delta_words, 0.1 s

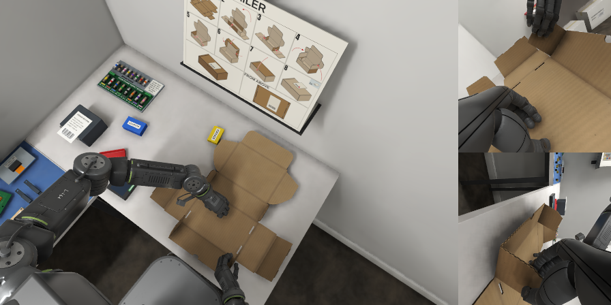R 11 1044 26, 40 68 61, -84 0 55, 15, tips 13 27 104, 18 55 105, 3 56 105, -11 55 102, -24 57 92. L -51 1097 205, -4 100 -6, -84 0 54, 23, tips 13 -21 104, 17 -58 106, 3 -57 105, -11 -58 102, -23 -59 92. Base. Camera 1112, 0 93 37, 100 0 0

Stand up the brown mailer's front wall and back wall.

R right 4 down 10 away 6 tipaway 0 close 5t500502501i500497500m500495500r500496500l500494500 L down 9 tipaway 0 open 1t500500500i500500500m500499500r500500500l500500500 B500500500
